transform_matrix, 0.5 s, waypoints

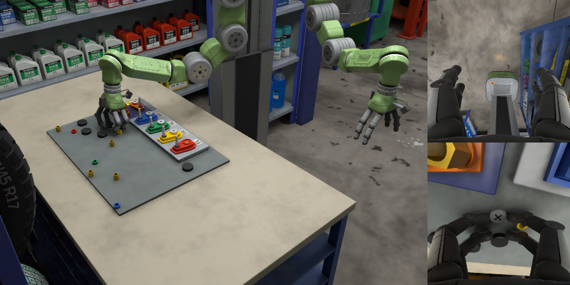R 6 -664 11, 8 -19 -98, 93 38 0, 25, tips 18 -21 130, 18 20 130, -18 18 131, -18 -18 131. L 601 57 76, 0 0 -100, 0 -100 0, 126, tips 18 74 147, 18 -74 147, -18 -74 147, -18 74 147. Base. Camera 1335 -1005 826, -72 42 -55, 51 86 -1
right matrix: -0.367 0.927 0.079 0.006 0.907 0.375 -0.194 -0.664 -0.209 0.001 -0.978 0.011; gripper: 0.025; thumb: 0.018 -0.021 0.130; index: 0.018 0.020 0.130; middle: -0.018 0.018 0.131; ring: -0.018 -0.018 0.131
left matrix: 1.000 0.000 -0.002 0.601 0.000 -1.000 0.001 0.057 -0.002 -0.001 -1.000 0.076; gripper: 0.126; thumb: 0.018 0.074 0.147; index: 0.018 -0.074 0.147; middle: -0.018 -0.074 0.147; ring: -0.018 0.074 0.147
base: 0.000 0.000 0.000

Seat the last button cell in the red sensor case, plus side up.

right matrix: -0.594 0.795 0.124 0.042 0.778 0.607 -0.162 -0.643 -0.205 0.000 -0.979 0.035; gripper: 0.008; thumb: 0.018 -0.019 0.130; index: 0.018 0.014 0.128; middle: -0.018 0.013 0.129; ring: -0.018 -0.013 0.129
left matrix: 1.000 0.000 -0.001 0.601 0.000 -1.000 0.000 0.057 -0.001 0.000 -1.000 0.076
